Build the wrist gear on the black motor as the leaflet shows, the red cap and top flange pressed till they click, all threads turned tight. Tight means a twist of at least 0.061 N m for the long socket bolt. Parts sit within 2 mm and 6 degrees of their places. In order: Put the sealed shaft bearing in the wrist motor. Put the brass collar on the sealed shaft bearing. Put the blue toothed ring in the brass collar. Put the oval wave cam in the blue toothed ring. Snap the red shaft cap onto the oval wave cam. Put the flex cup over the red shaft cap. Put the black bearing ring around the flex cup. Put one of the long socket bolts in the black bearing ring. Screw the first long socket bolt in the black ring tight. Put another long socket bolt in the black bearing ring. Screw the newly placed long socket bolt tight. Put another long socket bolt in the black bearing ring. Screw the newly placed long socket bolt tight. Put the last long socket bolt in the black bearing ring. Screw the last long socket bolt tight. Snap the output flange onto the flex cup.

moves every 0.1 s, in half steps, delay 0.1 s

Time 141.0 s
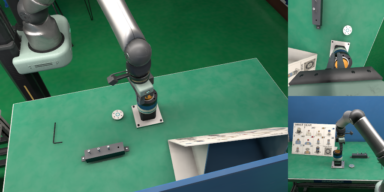C552 R496671378500600500460500592007e449571443

R501500499500454500505
R503500497500410500500
R505500494500392500500
R505500494500388500500
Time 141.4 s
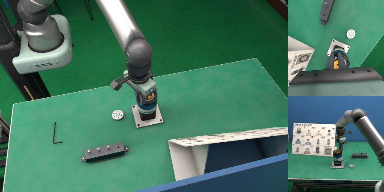C552 R497671377500600500419500558012e447570440

R507500496500388500500
R507500498500396500500
R504500501500436500500
hold
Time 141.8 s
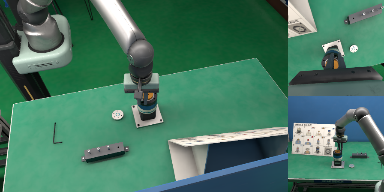C552 R498671377500600500400500494012e444569436

R500500500
hold
R500500500501508501488
R497500500500548500500
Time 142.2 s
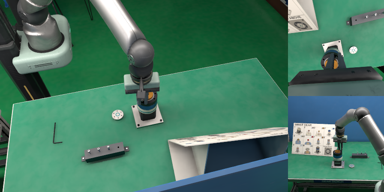C552 R498671377500600500400500491012e444569435

R494500500500590500500
R493500502500608500500
R493500504500612500500
R495500506500612500500
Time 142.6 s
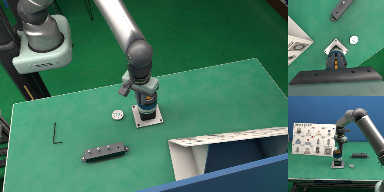C552 R497671377501600500417500556007e446570439

R495500506499602501500
R497500503499562501500
R499500501500514500510
R501500499500456500505
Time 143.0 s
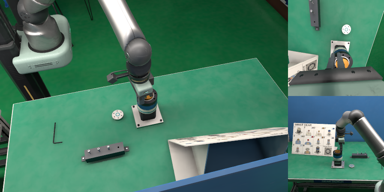C552 R496671378500600500462500593007e450571444

R501500496501410501500
R504500496501392501500
R506500497500388500500
R506500497500388500500
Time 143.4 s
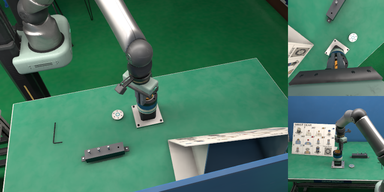C552 R497671377500600500413500549009e448570440

R507500498500396500500
R504500498500436500500
R500500500500486500488
R497500500500546500500
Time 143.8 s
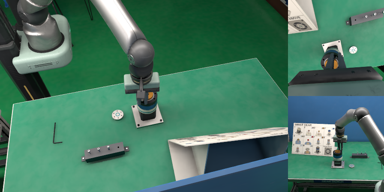C552 R498671377500600500400500491007e444570436

R493500502501592499500
R494500503500608500500
R493500504500610500500
R495500506500612500500
